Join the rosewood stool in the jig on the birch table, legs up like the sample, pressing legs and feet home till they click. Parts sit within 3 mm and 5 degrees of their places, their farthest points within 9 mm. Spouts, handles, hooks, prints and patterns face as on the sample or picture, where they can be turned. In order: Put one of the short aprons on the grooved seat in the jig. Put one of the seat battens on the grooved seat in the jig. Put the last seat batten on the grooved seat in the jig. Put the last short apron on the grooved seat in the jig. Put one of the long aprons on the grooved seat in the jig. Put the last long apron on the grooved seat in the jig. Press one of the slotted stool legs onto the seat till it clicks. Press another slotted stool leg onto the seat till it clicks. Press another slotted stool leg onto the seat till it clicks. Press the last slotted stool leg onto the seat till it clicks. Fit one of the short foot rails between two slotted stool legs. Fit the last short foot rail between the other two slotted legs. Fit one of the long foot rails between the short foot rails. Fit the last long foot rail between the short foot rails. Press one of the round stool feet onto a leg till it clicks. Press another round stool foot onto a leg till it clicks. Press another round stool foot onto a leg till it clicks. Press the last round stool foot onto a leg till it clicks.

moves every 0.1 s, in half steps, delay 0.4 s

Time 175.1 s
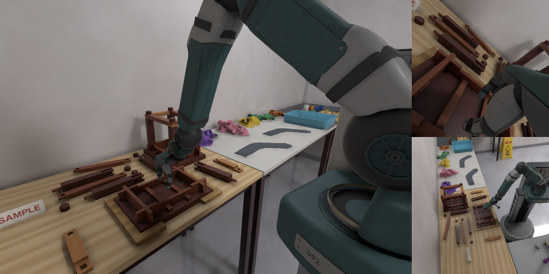C520 R461595402493600503437494577027t515518625i515576625m507544574e512465352

hold
R488498500
R473494502499498502500
R449490507497496501500
R426486511497494501500
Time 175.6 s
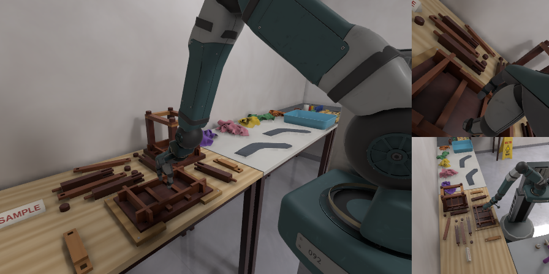C520 R461595402493600503437494577027t515518625i515576625m507544574e512465352

R404484512495494501500
R391484514493496503500
R387488513493496503500
R385494512493496503500
R385504512493498503500
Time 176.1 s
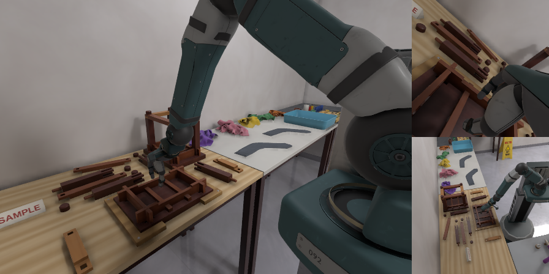C520 R451593403492600501435494575027t515518625i515576625m507544574e509467351

R385514512495498504500
R387524513495500504500
R391530514495500504500
R404536512496500502500
R421540511496500502500
